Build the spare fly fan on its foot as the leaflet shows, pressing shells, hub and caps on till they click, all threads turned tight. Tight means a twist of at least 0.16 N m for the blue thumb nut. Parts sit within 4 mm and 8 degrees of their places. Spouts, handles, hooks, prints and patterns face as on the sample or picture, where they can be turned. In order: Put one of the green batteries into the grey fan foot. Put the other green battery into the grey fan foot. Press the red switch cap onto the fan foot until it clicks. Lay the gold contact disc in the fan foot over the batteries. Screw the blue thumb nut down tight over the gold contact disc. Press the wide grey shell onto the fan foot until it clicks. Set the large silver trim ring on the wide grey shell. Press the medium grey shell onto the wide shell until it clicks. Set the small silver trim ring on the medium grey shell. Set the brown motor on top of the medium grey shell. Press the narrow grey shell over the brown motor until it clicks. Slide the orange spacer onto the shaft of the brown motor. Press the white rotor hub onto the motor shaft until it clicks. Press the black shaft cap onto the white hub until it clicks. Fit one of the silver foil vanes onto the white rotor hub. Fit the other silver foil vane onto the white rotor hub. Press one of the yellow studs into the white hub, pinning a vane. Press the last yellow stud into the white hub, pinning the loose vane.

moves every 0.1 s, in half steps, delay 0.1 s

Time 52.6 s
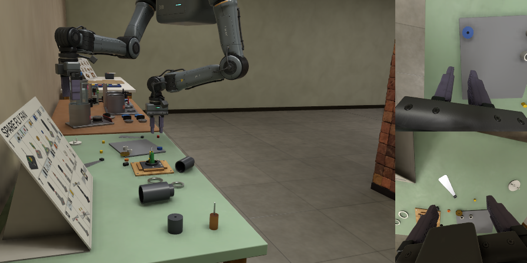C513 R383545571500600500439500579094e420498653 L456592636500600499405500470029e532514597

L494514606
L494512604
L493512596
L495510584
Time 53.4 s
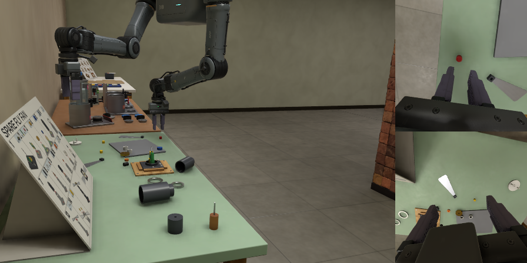C513 R383545571500600500439500579094e420498653 L454596672500600500405500470029e516515613

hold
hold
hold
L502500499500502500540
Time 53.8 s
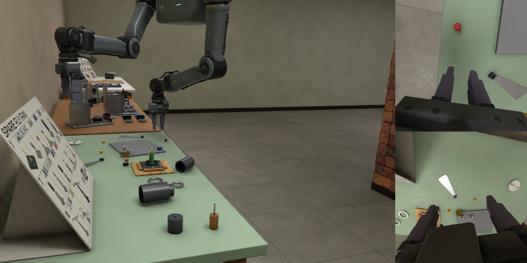C513 R383545571500600500439500579094e420498653 L454596672500600500405500470029e516515614

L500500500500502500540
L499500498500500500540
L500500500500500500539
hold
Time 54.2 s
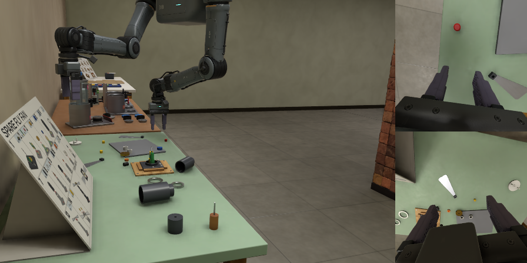C513 R383545571500600500439500579094e420498653 L454596672500600500405500470061e516515613

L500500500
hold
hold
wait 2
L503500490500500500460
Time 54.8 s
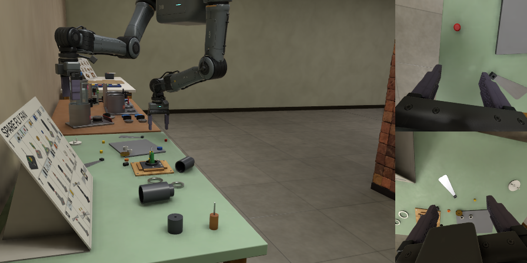C513 R383545571500600500439500579094e420498653 L454596672500600500404500470072e516515613

L509500478500500500460
L517500458500500500460
L522500442500498500464
L524502435
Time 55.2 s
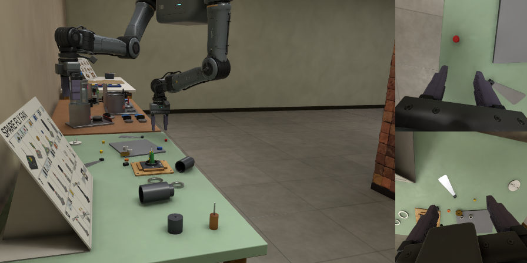C513 R383545571500600500439500579094e420498653 L457596664500600500405500470036e521515607

L523502439500500500500
L518500454
L511500471
L504500488
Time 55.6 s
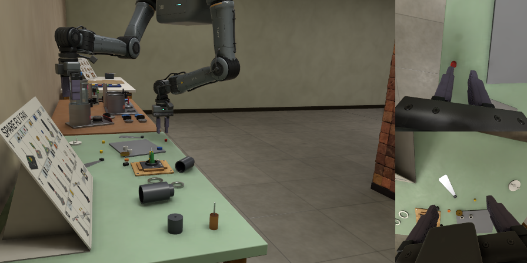C513 R383545571500600500439500579094e420498653 L461596653500600500405500470029e529515600

hold
hold
L505504502
L511510507
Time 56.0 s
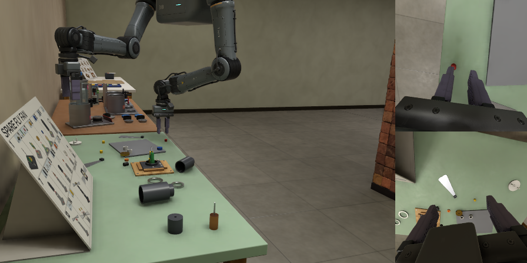C513 R383545571500600500439500579094e420498653 L462597653500600500405500470029e529515600

L517522511
L519532512
L513536508
L505534502
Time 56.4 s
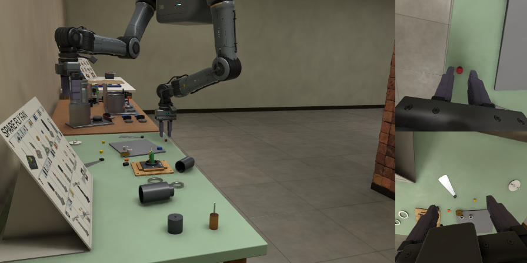C513 R383545571500600500439500579094e420498653 L465603655500600500405500470029e529515602

L500524500
L500512500e502500512
L500504500
hold
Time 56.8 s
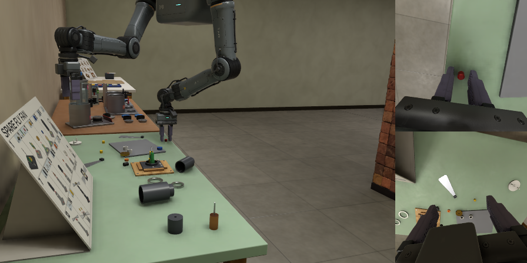C513 R383545571500600500439500579094e420498653 L465606655500600500405500470029e529515604

hold
L500500500500500500471
hold
hold
hold
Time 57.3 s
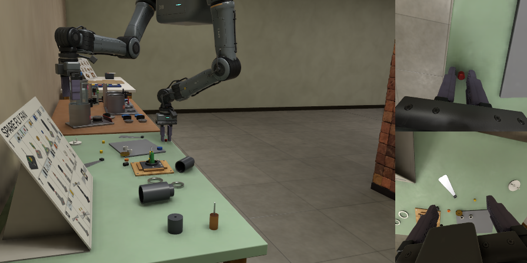C513 R383545571500600500439500579094e420498653 L465606655500600500405500470012e529515604

hold
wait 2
L500494500
L499486498
L499478492500502500500
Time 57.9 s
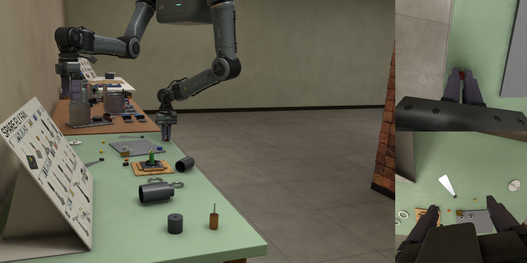C513 R383545571500600500439500579094e420498653 L465605655500600500405500470012e529515604

L499470479500504500500
L500468458500510500500
L501468436500514500500
L501472417500518500500
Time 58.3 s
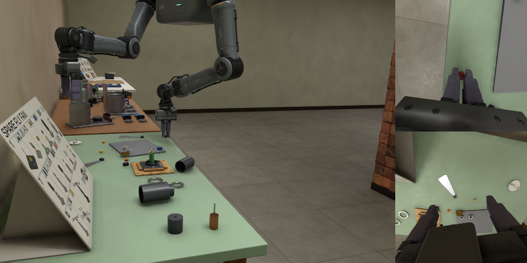C513 R383545571500600500439500579094e420498653 L465599649500600500403500475012e534514596

L501478404500522500500
L499480399500524500500
L498480397500522500500
L500480396500522500500
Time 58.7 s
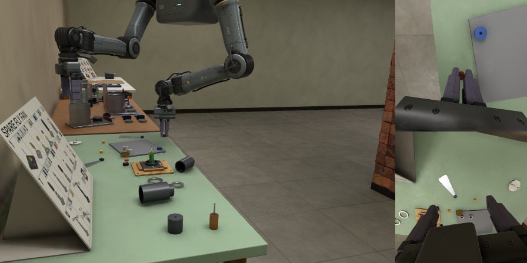C513 R383545571500600500439500579094e420498653 L465594628500600500400500492012e545510592

L500480398500522500500
L499480399498522501500
L498478397498524501500
L497478395500524500500
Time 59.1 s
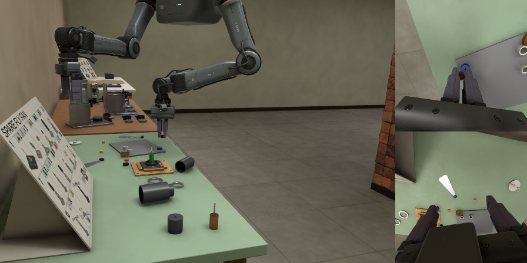C513 R383545571500600500439500579094e420498653 L465589605499600500400499509012e551508598

L500480396499522498500
L500482398497522499500
L500484398498522501500
L500500409500522500500e456514520
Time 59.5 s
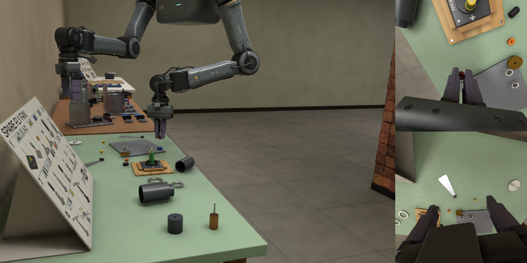C513 R383545571500600500439500579094e420498653 L465585582500600500404500527012e545511609

L499522424500522500500e464512489
L499540443498520501500e484508455
L502548457497518499500e497502442
L502542476500512500500e501498453
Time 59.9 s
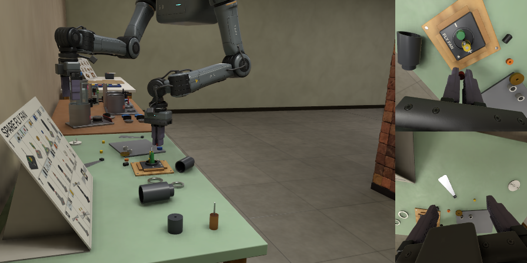C513 R383545571500600500439500579094e420498653 L465591567500600500409500542012e540512602

L499528490500506500500e500498470
L499514498
hold
hold
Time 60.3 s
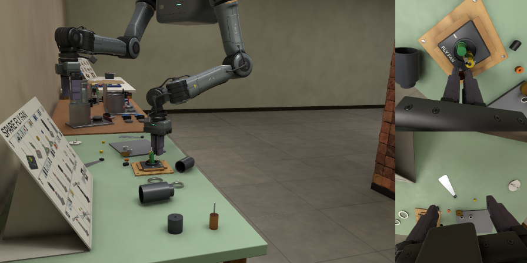C513 R383545571500600500439500579094e420498653 L465596565500600500411500546012e540512598

L500502500
L500506500
L500510500
L500512500
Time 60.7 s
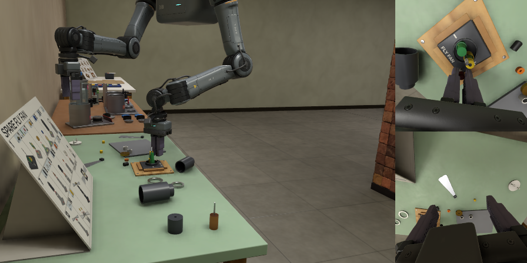C513 R383545571500600500439500579094e420498653 L465597565500600500411500546012e540512597

L502516499
L502518499
L502520499
L503520501
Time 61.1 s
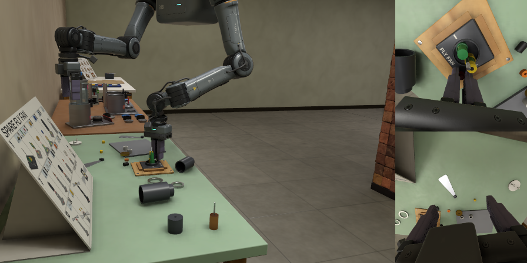C513 R383545571500600500439500579094e420498653 L465601565500600500411500546012e540512595

L505522502
L506526504
L508530506
L511532507501500497500
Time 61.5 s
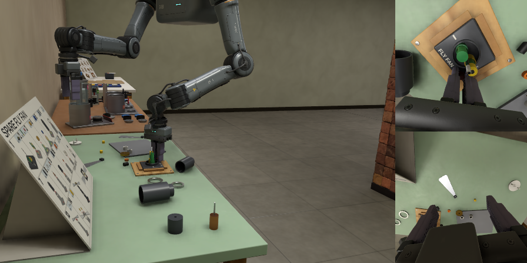C513 R383545571500600500439500579094e420498653 L465602565500600500411500546012e540511594

hold
hold
hold
L506514504500500500500
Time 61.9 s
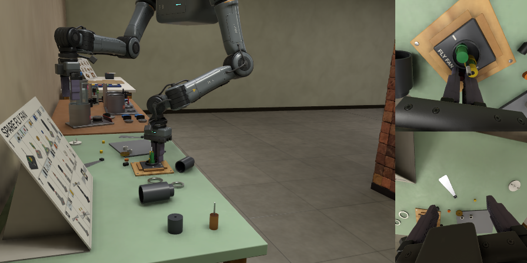C513 R383545571500600500439500579094e420498653 L465603565500600500411500546012e540512594

L501502502
L500496500
L500492500
hold
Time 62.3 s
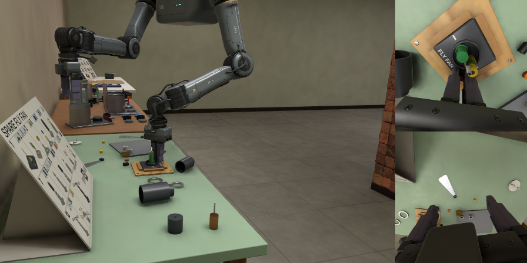C513 R383545571500600500439500579094e420498653 L465602565500600500411500546012e540512594

hold
hold
L500504500
L500508500
hold
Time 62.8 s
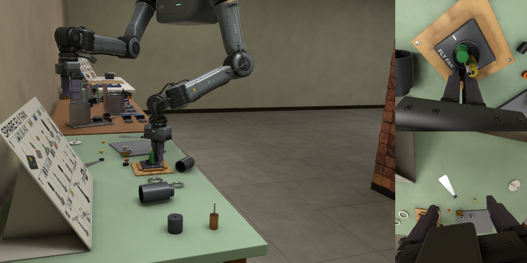C513 R383545571500600500439500579094e420498653 L465602565500600500411500546012e540512593

hold
L500502500500500500540
L500502500500500500540
L500502500500500500540
L500502500500500500540
L500502500500500500538
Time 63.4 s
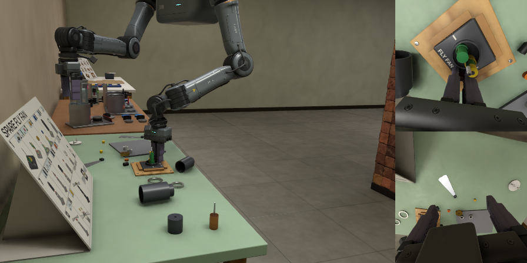C513 R383545571500600500439500579094e420498653 L465603565500600500411500546023e540512593

hold
hold
hold
L498500501
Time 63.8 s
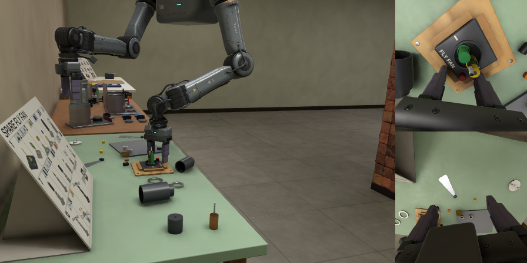C513 R383545571500600500439500579094e420498653 L465603565500600500411500546052e540512593

L496496501
L498488501
L502474499
L502462499
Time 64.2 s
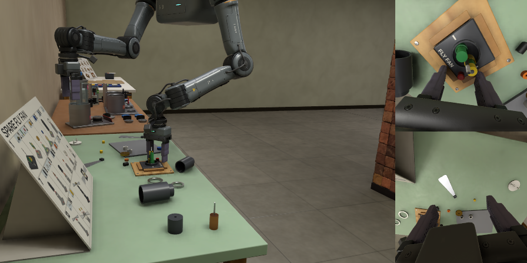C513 R383545571500600500439500579094e420498653 L465601565500600500411500546054e540512595

L498452501e497504539
L496446501
L490444508500504500500
L478448516500506500500
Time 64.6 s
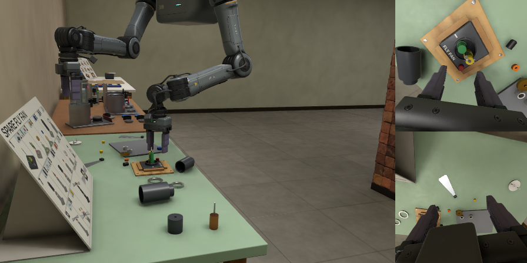C513 R383545571500600500439500579094e420498653 L464589565500600500411500546054e538513604

L458464532500510500500
L439482543500512500500
L425502552500514500500
L420520555500516500500
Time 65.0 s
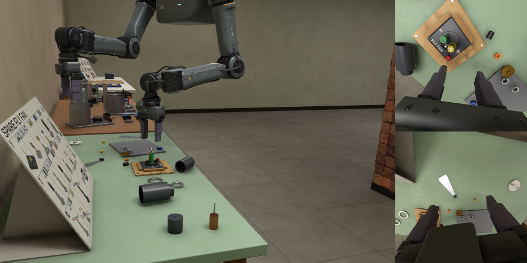C513 R383545571500600500439500579094e420498653 L454583573499600500415500553054e531514604

L419534558500516500500
L422540557502516499500
L430538550502514499500
L440532542501512502500
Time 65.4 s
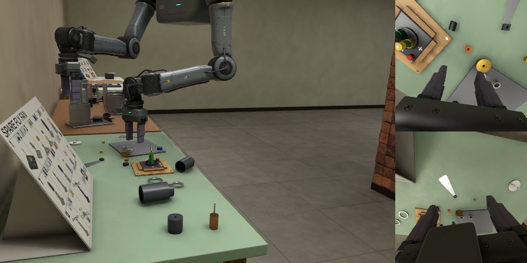C513 R383545571500600500439500579094e420498653 L436590585500600500423500563054e518515593

L459524529501508502500
L478514516500504500500
L490506508500502500500
hold
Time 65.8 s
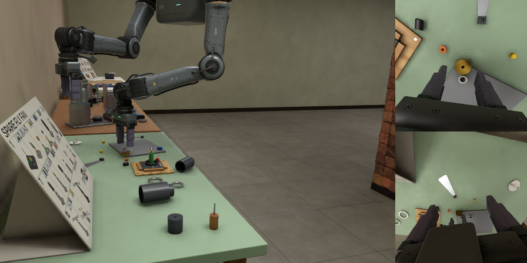C513 R383545571500600500439500579094e420498653 L429595591500600500426500567054e512514590

hold
L501506502
L501514502
L500526500e496500495
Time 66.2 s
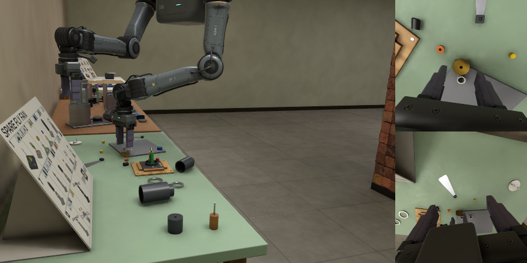C513 R383545571500600500439500579094e420498653 L428597591500600500426500567054e512514590

L499534498
L501536502
L500528500
L500518500
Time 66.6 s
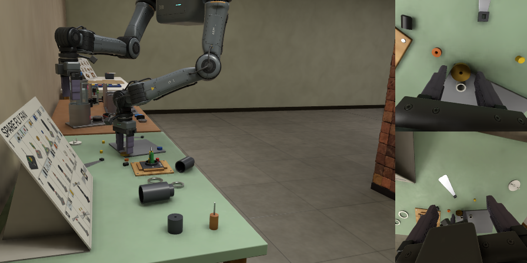C513 R383545571500600500439500579094e420498653 L428604591500600500426500567054e510514588

L500510500
L500504500
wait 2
L500500500500500500460
L500500500500500500460
L500500500500500500460
hold
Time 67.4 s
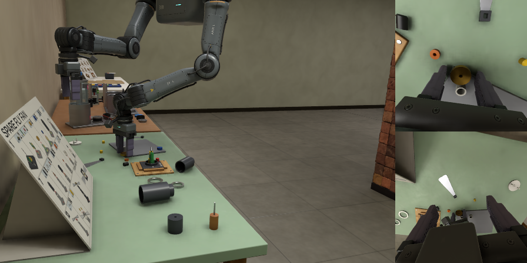C513 R383545571500600500439500579094e420498653 L428605591500600500426500567054e509514588

hold
L500500500500500500461
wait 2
L500498500
L500492500
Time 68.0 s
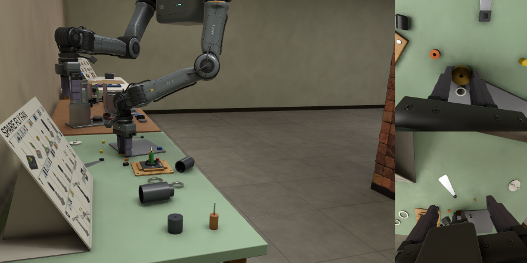C513 R383545571500600500439500579094e420498653 L428605591500600500426500567035e509514588

L502480499
L503468497500498500500
L509458490500490500500
L520452478500480500500
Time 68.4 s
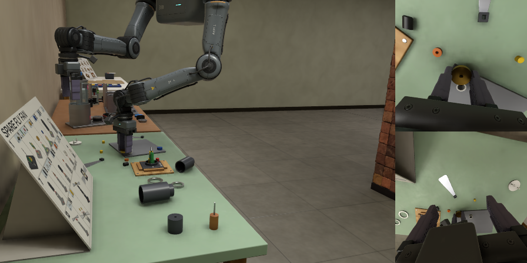C513 R383545571500600500439500579094e420498653 L429600591500600500425500566035e513514589

L536454462500468500500
L549456447500454500500
L556458436500444500500
L561462432499440498500
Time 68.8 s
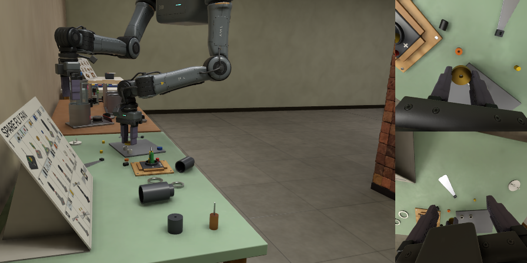C513 R383545571500600500439500579094e420498653 L437589581499600500409499542035e523515598

L563468431499440498500
L564476429500440500500
L563486431500442500500
L557494438499448498500
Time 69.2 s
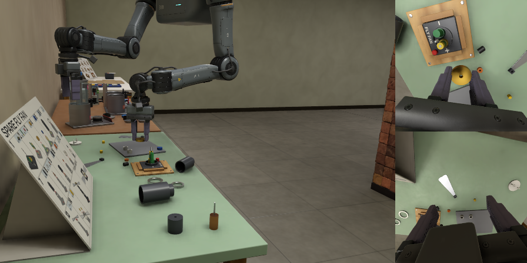C513 R383545571500600500439500579094e420498653 L451583566499600500400499497035e528515608

L542498451499460498500
L527500467500474500500
L514500485500488500500
L504500494
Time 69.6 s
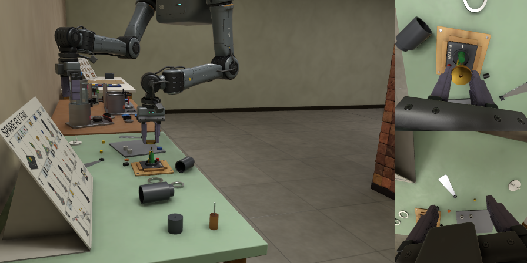C513 R383545571500600500439500579094e420498653 L460582557500600501404500472035e528514611

hold
hold
hold
L498502501
L498504501
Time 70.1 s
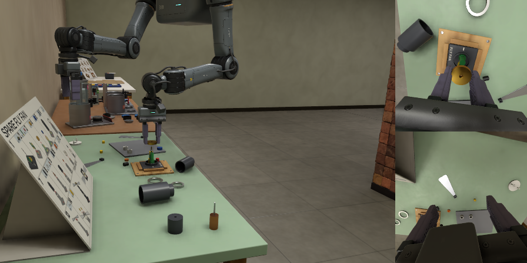C513 R383545571500600500439500579094e420498653 L460582556500600500404500471035e528514611

L498508501
L498512501
L498514501
L500514500
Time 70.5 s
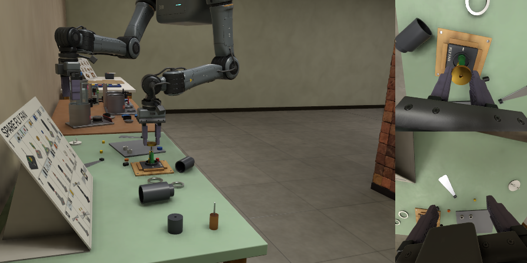C513 R383545571500600500439500579094e420498653 L460585556500600500404500471035e529515609

L500516500
L501518502
L500520500e502500499
L500518500e501500502
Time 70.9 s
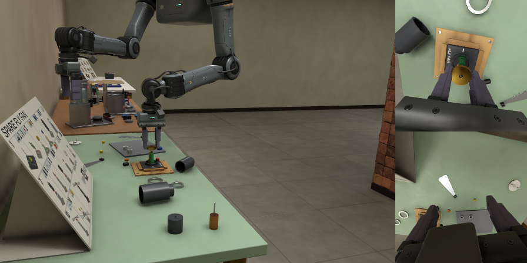C513 R383545571500600500439500579094e420498653 L460588556500600500404500471035e529515608

L501514502e501498496
L500508500e502498493
L499502498501500502500e499500498
L500502500e499502498
